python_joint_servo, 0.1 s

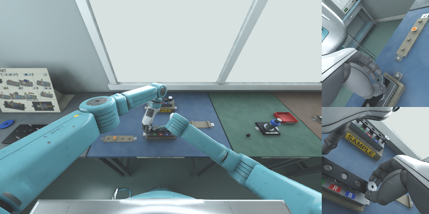R joints 31 14 -54 108 -3 -97 64, 440 -65 76, 0 0 -100, 98 -19 0, 21, tips 15 28 124, 24 64 125, 6 64 125. L joints 73 -6 -90 37 90 -110 -156, 440 67 76, 0 0 -100, 93 -36 0, 21, tips 15 -27 124, 24 -63 126, 6 -64 125. Torso joints 401. Base. Head 0 48. Camera 118 0 606, 67 0 -74, 0 -100 0
right.servo_j([0.541, 0.243, -0.950, 1.887, -0.060, -1.691, 1.123])
right.gripper.move(0.021)
right.move_thumb(0.015, 0.028, 0.124)
right.move_index(0.024, 0.064, 0.125)
right.move_middle(0.006, 0.064, 0.125)
left.servo_j([1.280, -0.100, -1.566, 0.642, 1.577, -1.913, -2.722])
left.gripper.move(0.021)
left.move_thumb(0.015, -0.027, 0.124)
left.move_index(0.024, -0.063, 0.126)
left.move_middle(0.006, -0.064, 0.125)
torso.move(0.401)
base.move(0.000, 0.000, 0.000)
head.move(0.001, 0.837)

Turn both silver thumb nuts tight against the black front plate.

right.servo_j([0.563, 0.337, -0.947, 1.931, 0.097, -1.544, 0.939])
right.gripper.move(0.024)
right.move_index(0.024, 0.067, 0.125)
right.move_middle(0.006, 0.066, 0.125)
left.servo_j([1.263, -0.050, -1.485, 0.655, 1.626, -1.880, -2.522])
left.gripper.move(0.024)
left.move_thumb(0.016, -0.025, 0.124)
left.move_index(0.024, -0.064, 0.125)
left.move_middle(0.006, -0.066, 0.125)
